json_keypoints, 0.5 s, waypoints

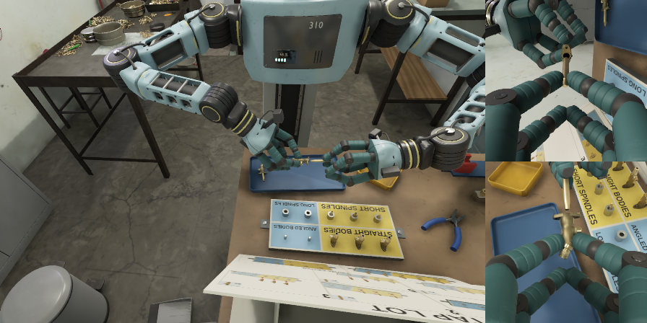R 414 -11 97, 17 75 -64, 97 -23 -2, 5, tips 18 -9 130, 19 13 130, -19 6 130, -19 -5 130. L 452 72 125, 5 -97 -24, 6 25 -97, 1, tips 19 8 131, 19 -9 131, -19 -5 130, -19 6 130. Base. Camera 845 -56 567, -67 -11 -74, -10 99 -6
{"right": {"points": [394.4, -101.3, 173.4, 402.1, -8.3, 96.9, 426.7, -14.1, 96.5], "thumb": [18.0, -8.5, 130.3], "index": [18.6, 13.0, 130.2], "middle": [-18.6, 5.7, 129.7], "ring": [-18.6, -5.2, 129.8]}, "left": {"points": [445.0, 187.9, 154.6, 452.1, 74.2, 115.5, 451.0, 69.2, 135.4], "thumb": [18.8, 7.5, 131.1], "index": [18.6, -9.2, 131.3], "middle": [-18.6, -5.0, 130.4], "ring": [-18.6, 6.2, 130.5]}, "base": [0.0, 0.0, 0.000]}

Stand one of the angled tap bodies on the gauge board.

{"right": {"points": [394.4, -108.0, 172.5, 404.8, -14.9, 96.9, 424.2, -19.5, 96.6], "thumb": [18.0, 1.3, 126.1], "index": [19.6, -2.2, 123.2], "middle": [-18.6, -8.4, 121.7], "ring": [-18.6, 8.8, 122.0]}, "left": {"points": [445.0, 181.6, 155.8, 452.0, 68.1, 116.2, 450.9, 63.0, 135.6], "thumb": [18.7, -2.4, 127.0], "index": [18.6, 6.8, 124.1], "middle": [-18.6, 8.8, 123.6], "ring": [-18.6, -5.8, 124.4]}, "base": [0.0, -37.6, 0.000]}
